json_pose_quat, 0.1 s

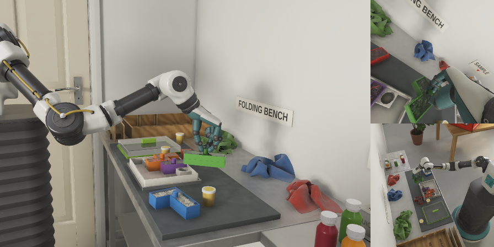R 546 -526 138, 0 -2 -100, 97 -23 0, 8, tips 15 33 124, 24 56 126, 6 58 125, -10 42 58, -22 41 52. Base. Camera -13 -1327 421, 51 84 -21, 86 -51 3
{"arm": {"position": [0.546, -0.526, 0.138], "rotation": [0.006, 0.783, 0.621, -0.005], "gripper": 0.008, "thumb": [0.015, 0.033, 0.124], "index": [0.024, 0.056, 0.126], "middle": [0.006, 0.058, 0.125], "ring": [-0.010, 0.042, 0.058], "little": [-0.022, 0.041, 0.052]}, "base": [0.000, 0.000, 0.000]}

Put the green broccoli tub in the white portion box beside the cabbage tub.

{"arm": {"position": [0.510, -0.486, 0.139], "rotation": [0.003, 0.662, 0.749, -0.001], "gripper": 0.000, "thumb": [0.015, 0.041, 0.123], "index": [0.023, 0.051, 0.124], "middle": [0.006, 0.056, 0.124], "little": [-0.022, 0.042, 0.052]}}
